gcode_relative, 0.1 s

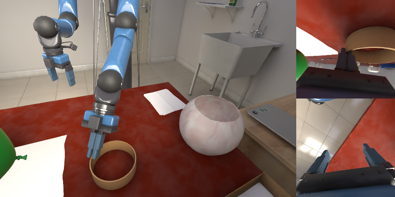R 532 78 102, 0 0 -100, 0 100 0, 94. L 756 416 46, 64 8 -77, -13 99 0, 6. Camera 954 649 450, -77 -28 -58, -38 93 6

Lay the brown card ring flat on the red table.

T2 G91 G1 X0.0 Y0.0 Z0.0 A0.0 B0.0 C0.0 S6.0
